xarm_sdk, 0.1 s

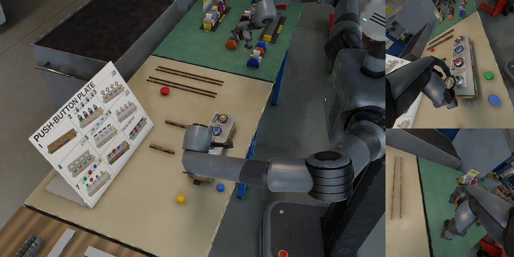R 440 -431 153, 1 -1 -100, 57 -82 1, 29, tips 17 15 108, 27 77 109, 6 44 75, -13 40 66. L 546 194 109, -1 0 -100, -24 97 0, 21, tips 17 -21 108, 26 -71 109, 6 -45 63, -14 -42 56. Base. Camera 455 949 991, 10 -70 -71, -99 -14 0
right.set_servo_cartesian([440.1, -430.6, 152.7, 179.4, -0.3, 34.7])
right.set_gripper_position(253)
right.move_thumb(17.0, 15.5, 107.8)
right.move_index(26.8, 77.4, 109.3)
right.move_middle(5.6, 43.6, 75.1)
right.move_ring(-13.1, 40.5, 66.3)
left.set_servo_cartesian([545.6, 194.0, 108.9, 179.9, -0.4, -166.1])
left.set_gripper_position(182)
left.move_thumb(17.2, -20.7, 107.9)
left.move_index(26.1, -70.6, 108.8)
left.move_middle(5.6, -44.9, 63.4)
left.move_ring(-13.5, -42.3, 56.5)
base.move(0.0, 0.0, 0.0)

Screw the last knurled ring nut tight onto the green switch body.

right.set_servo_cartesian([440.1, -430.5, 152.7, 179.4, -0.3, 34.7])
right.set_gripper_position(251)
right.move_thumb(16.5, 15.6, 107.5)
right.move_index(26.2, 77.5, 109.2)
right.move_middle(5.6, 43.3, 74.8)
right.move_ring(-13.2, 40.5, 66.4)
left.set_servo_cartesian([540.3, 172.8, 102.7, 180.5, -0.2, -147.4])
left.set_gripper_position(47)
left.move_thumb(18.2, -26.8, 106.6)
left.move_index(26.2, -64.3, 106.8)
left.move_middle(5.6, -44.9, 63.3)
left.move_ring(-13.3, -41.9, 56.6)
base.move(-0.1, 0.0, 0.0)
